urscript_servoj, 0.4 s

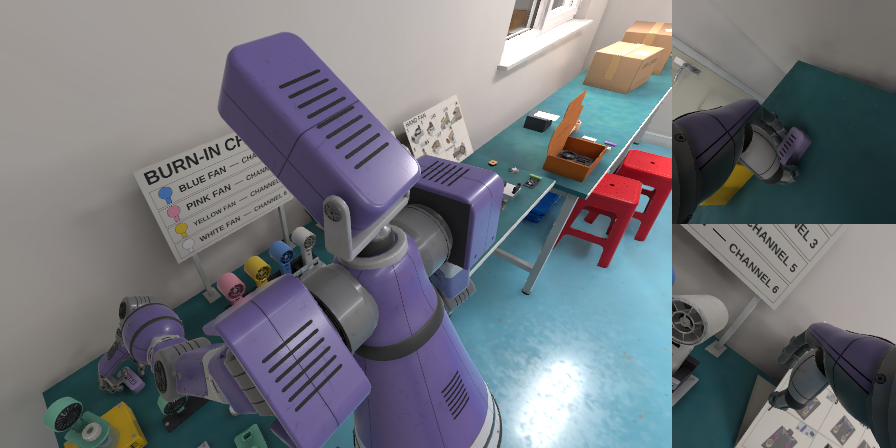R joints 10 18 16 121 20 -56 -6, 469 -340 164, 40 -13 -91, 92 1 40, 45, tips 15 16 124, 24 77 126, 6 77 126, -10 40 66. L joints 59 17 -21 42 -12 -85 82, 535 392 17, -18 3 -98, -16 -99 0, 39, tips 15 -19 124, 24 -73 126, 6 -73 126, -10 -40 66. Torso joints 498. Base. Camera -184 278 899, 56 -52 -65, -71 -71 -5
servoj([0.1660, 0.3183, 0.2845, 2.1048, 0.3424, -0.9779, -0.1013]) # right
rq_move(134) # right
set_thumb([0.015, 0.016, 0.124]) # right
set_index([0.024, 0.077, 0.126]) # right
set_middle([0.006, 0.077, 0.126]) # right
set_ring([-0.010, 0.040, 0.066]) # right
servoj([1.0236, 0.2992, -0.3658, 0.7258, -0.2015, -1.4884, 1.4388]) # left
rq_move(152) # left
set_thumb([0.015, -0.019, 0.124]) # left
set_index([0.024, -0.073, 0.126]) # left
set_middle([0.006, -0.073, 0.126]) # left
set_ring([-0.010, -0.040, 0.066]) # left
set_torso([0.498])
set_base([0.000, 0.000, 0.0000])

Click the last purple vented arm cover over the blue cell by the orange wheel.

rq_move(133) # right
set_middle([0.006, 0.078, 0.126]) # right
servoj([1.0240, 0.2990, -0.3659, 0.7248, -0.2013, -1.4879, 1.4388]) # left
rq_move(184) # left
set_thumb([0.015, -0.022, 0.124]) # left
set_index([0.024, -0.067, 0.126]) # left
set_middle([0.006, -0.065, 0.126]) # left
